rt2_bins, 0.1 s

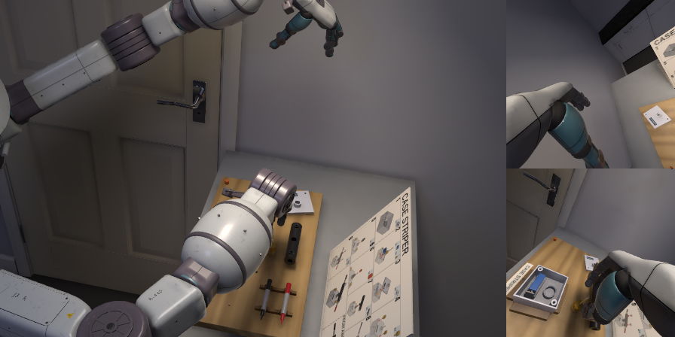R 842 -64 123, 2 4 -100, 51 86 4, 36, tips 21 30 153, 34 86 155, 9 86 155. L 939 195 477, -16 34 -93, -99 -4 15, 119, tips 21 14 152, 30 -130 154, 6 -130 154. Base. Camera 548 -1090 1157, 17 76 -63, 98 -17 6

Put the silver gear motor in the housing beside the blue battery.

0 128 128 120 127 128 127 178 128 128 128 128 128 128 128 128 128 128 128 128 128 128 128 0 128 128 128 128 128 128 128 128 128 128 128 128
